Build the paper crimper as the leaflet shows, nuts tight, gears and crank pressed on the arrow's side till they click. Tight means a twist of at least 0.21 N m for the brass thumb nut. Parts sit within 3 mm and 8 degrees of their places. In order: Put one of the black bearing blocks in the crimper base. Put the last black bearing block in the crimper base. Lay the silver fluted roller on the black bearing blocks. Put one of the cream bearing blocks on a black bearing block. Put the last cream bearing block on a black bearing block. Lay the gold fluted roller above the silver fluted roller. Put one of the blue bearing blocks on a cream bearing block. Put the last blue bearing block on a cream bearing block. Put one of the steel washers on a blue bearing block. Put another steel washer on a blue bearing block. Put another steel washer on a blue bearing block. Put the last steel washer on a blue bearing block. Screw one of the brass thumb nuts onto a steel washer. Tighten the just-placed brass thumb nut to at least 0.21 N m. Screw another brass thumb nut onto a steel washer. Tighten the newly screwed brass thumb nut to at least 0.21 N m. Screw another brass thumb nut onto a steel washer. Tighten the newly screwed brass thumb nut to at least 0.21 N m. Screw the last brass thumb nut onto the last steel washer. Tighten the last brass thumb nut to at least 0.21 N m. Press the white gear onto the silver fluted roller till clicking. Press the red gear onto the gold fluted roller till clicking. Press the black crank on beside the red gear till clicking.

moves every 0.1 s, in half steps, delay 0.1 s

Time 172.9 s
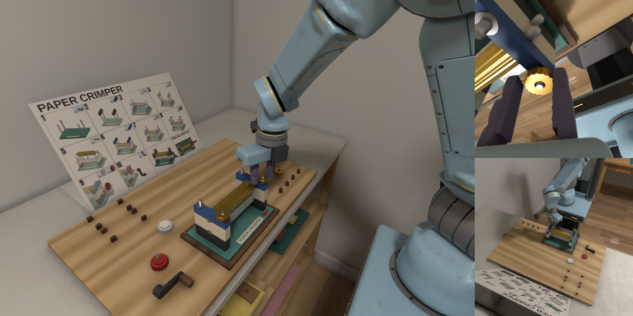C531 R521589369500600500587501550038e546487310

hold
hold
R502486500500496500505
R504472502500484500500
R504466504500454500500
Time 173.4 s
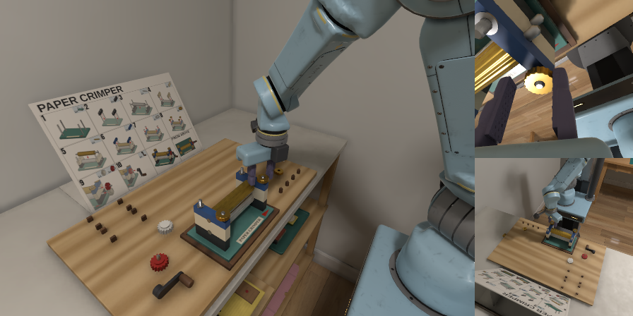C531 R521588369500600500586500550040e547486310

R503470508500424500500
R507480515500408500500
R509490519500402500500
R510500523500400500500
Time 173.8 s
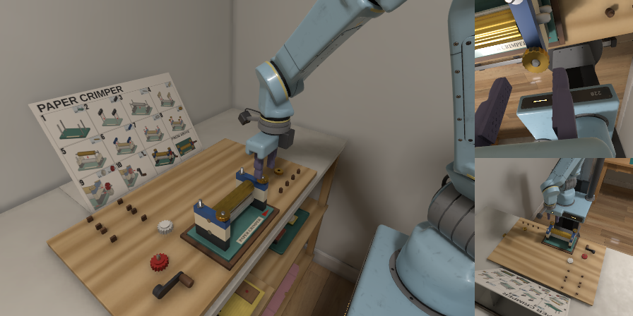C531 R522582371499600500552501586044e556480316

R512508527500400500500
R514516531500402500500
R514522533502400500500
R516526533502402500500
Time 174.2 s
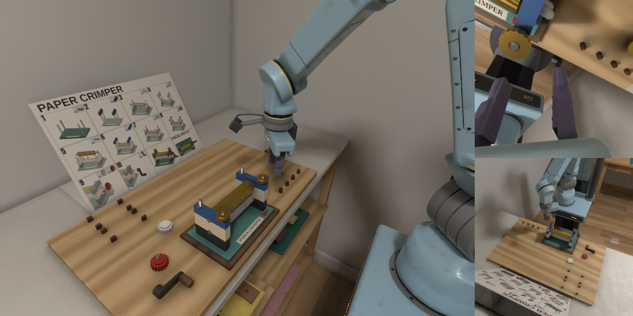C531 R525583376499600500479500598044e560479326

R515528535500404498500
R517532537500402498500
R517534537500400500500
R517534537500402500500
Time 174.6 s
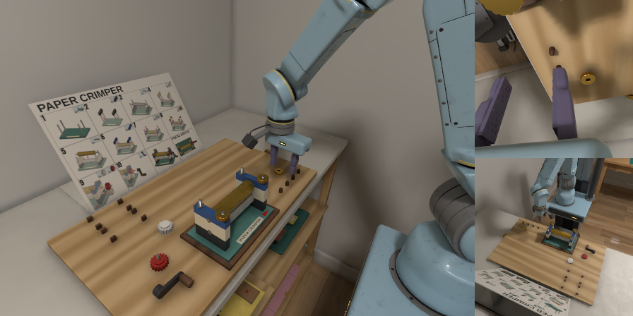C531 R528590384500600500419500558044e560480336

R517534539500400500500
R517534537500400500500
R517532537500400500500
R517532537502402500500
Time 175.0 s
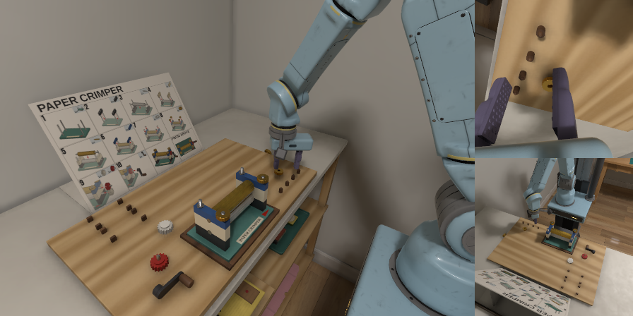C531 R532597392500600500401500487044e560483349

R517532535502406500500
R514526529500422500500
R508518521500444500500
R505510510502472500500
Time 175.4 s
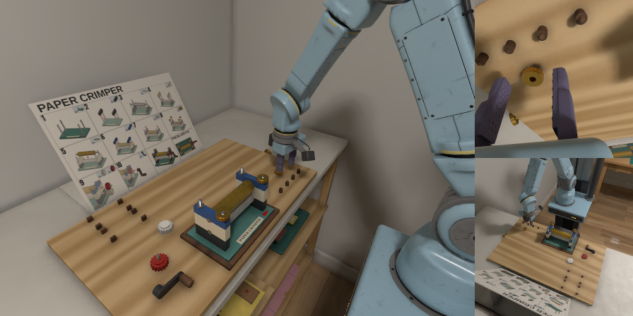C531 R535604400500600500431500428044e563486361

R502504504502490500500
R500500500
hold
R500500500500500500500
R500502506500486500500
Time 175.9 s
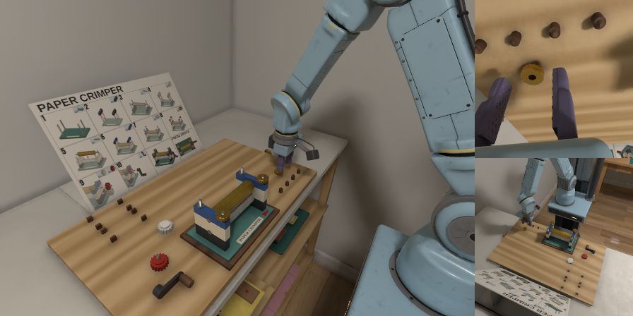C531 R536605401500600500441500419044e563487363

R501504512500468500500
R503510518500448500500
R502516520500434500500
R501526518500444500500
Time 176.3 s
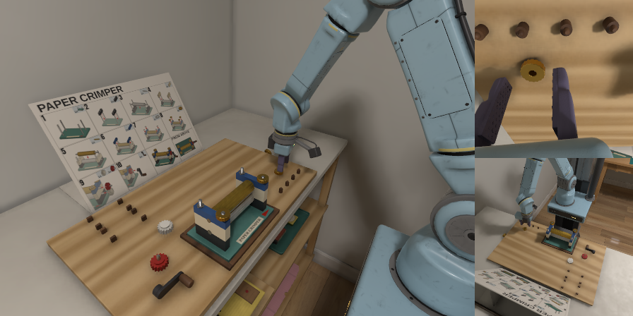C531 R536606403500600500461500408044e565488366

R499532512500466500500
R500528506500484500500
R502518506500496500460
R502510504500500500460
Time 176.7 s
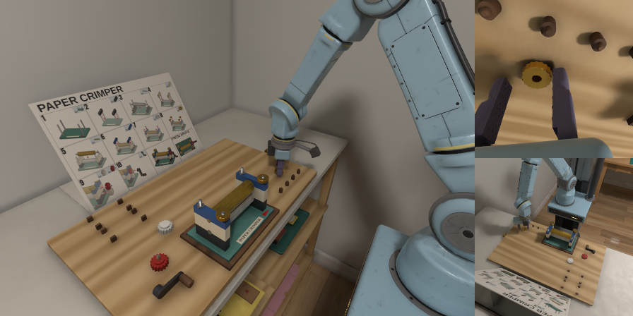C531 R536612406500600500490500401044e565492373

R500504502500502500460
R500500500500502500463
R500500500500500500500
R500500500
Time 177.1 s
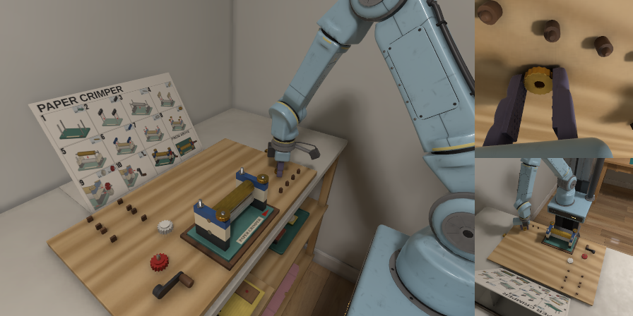C531 R536613407500600500489500401027e564493374

hold
hold
R498480498500492500500
R494462496500480500500
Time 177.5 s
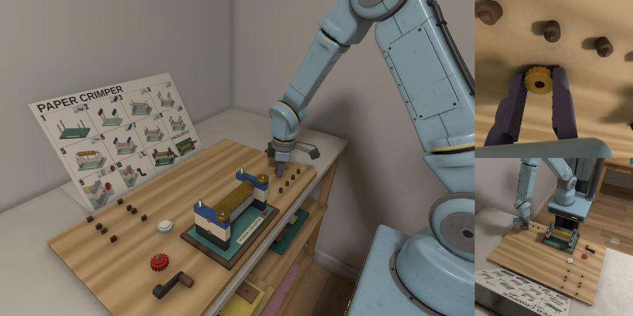C531 R536613407500600500489500401026e565493374

R485452485500452500500
R472452474500424500500
R465454465500410500500
R463454463500406500500
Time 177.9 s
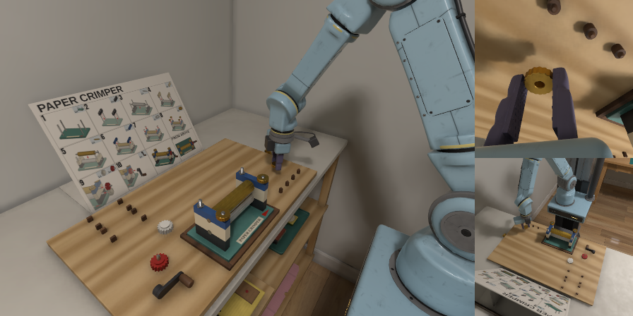C531 R533604404500600500524500403026e569488370

R461456461500406500500
R459454459500404500500
R461456461500406500500
R459454461498406500500
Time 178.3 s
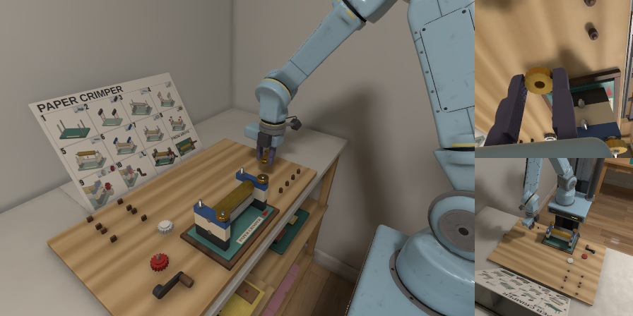C531 R525594395500600501581500442026e573485366

R459456461498406500500
R461460461500406500500
R461462461500404500500
R465468463500406500500
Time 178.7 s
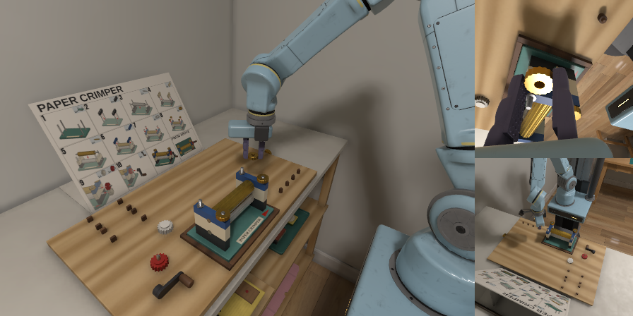C531 R516585387500600501600500509026e575483364

R468480469498406500500
R474494476498414500500
R483510485500434500500
R492518493500458500500
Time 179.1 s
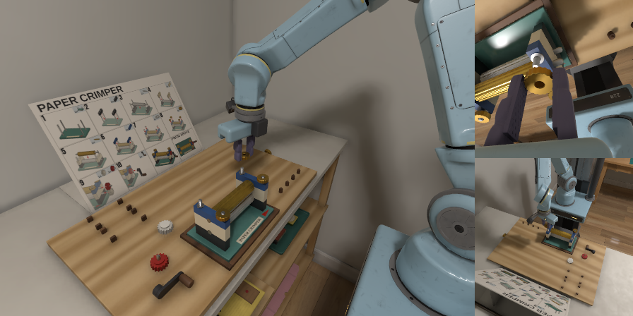C531 R509580380500600500571500571026e575484366

R498514498500480500500
hold
hold
hold
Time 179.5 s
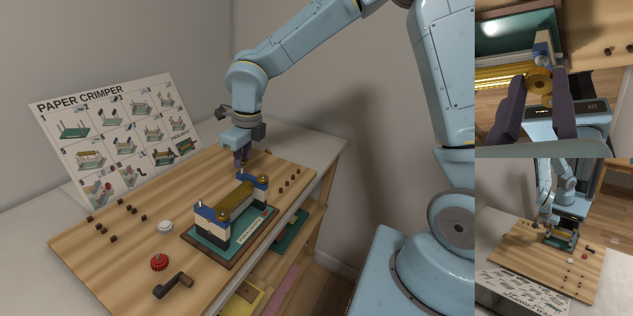C531 R508583379500600500555499583026e574486368

R500508500
R500516498498500500500
R500518498
R502514500
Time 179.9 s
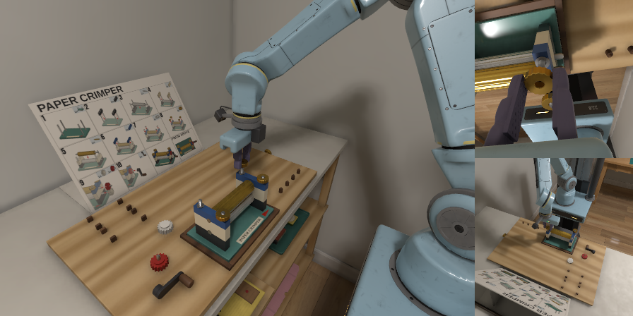C531 R508584379500600500555500583026e573486369

R500514500
R500514500
R500508500
hold
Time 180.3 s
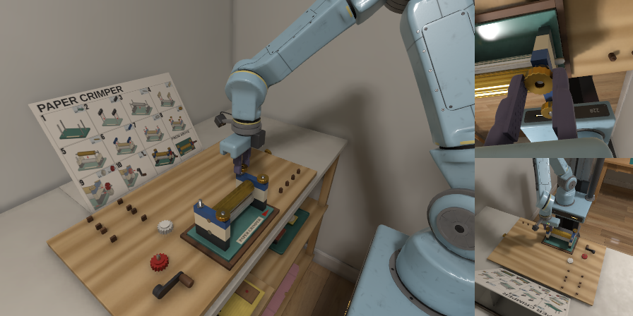C531 R508588379500600500555500583027e572488370

hold
R504502498500526500500
R506500496502556500500
R507500492500584500500
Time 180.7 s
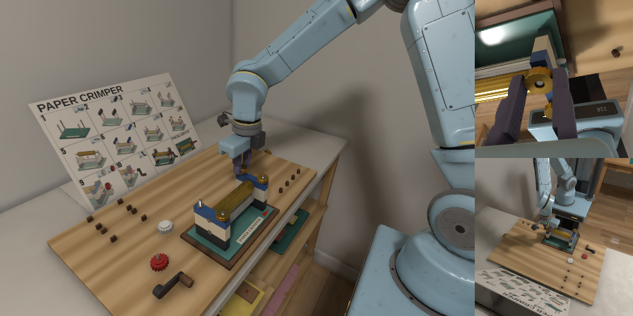C531 R508588379500600500566500575026e572487369

R507500488500604500500
R505500488500612500500
R503500486500612500500
R499500488500610500500
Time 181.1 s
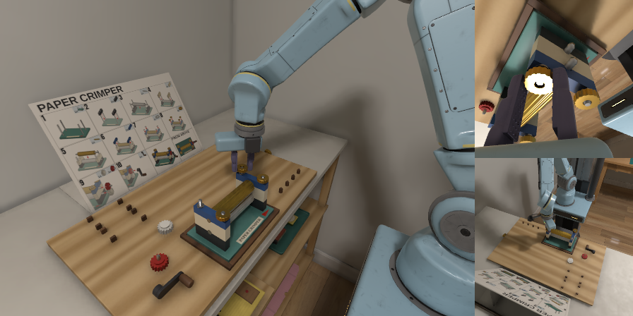C531 R510588376500600500600500508026e570484362

R497500488500608500500
R495500490500608500500
R491500489500608500500
R491500491500610500500
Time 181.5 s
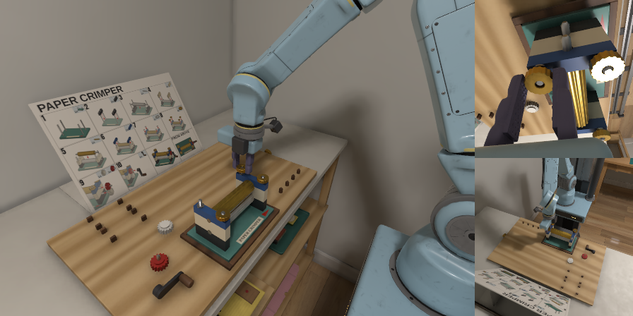C531 R509588374500600500574500432026e567482355

R488500495500610500500
R486500497498612500500
R486500499498612500500
R486500503500614500500
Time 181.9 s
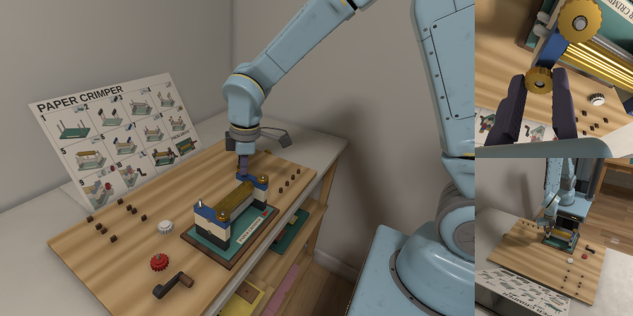C531 R506588373500600500500500400026e562482349

R488500505500616500500
R487500509500618500500
R489500511500618500500
R493500514500620500500
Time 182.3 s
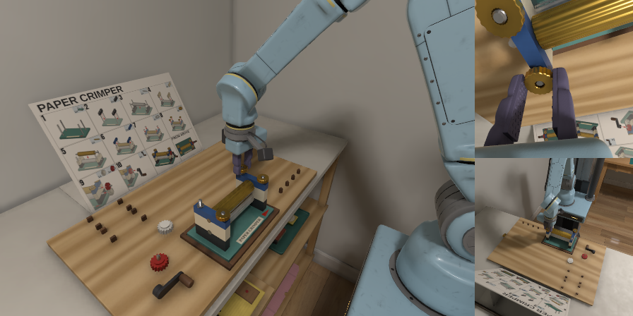C531 R504588374500600500423500436026e558483344

R495500514500620500500
R499500514500618500500
R501500514500618500500
R505500514500620502500
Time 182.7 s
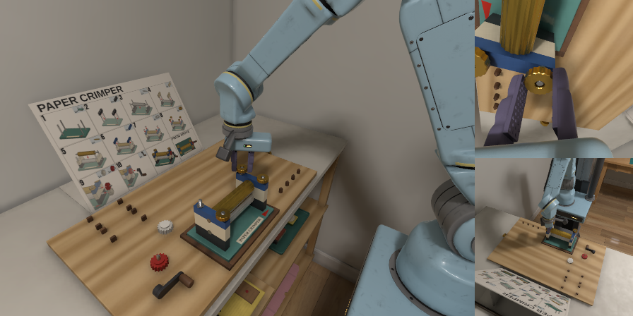C531 R503588376500600500402500520026e553484340

R507500513500618502500
R511500511500620500500
R511500509500620500500
R514500505500618500500
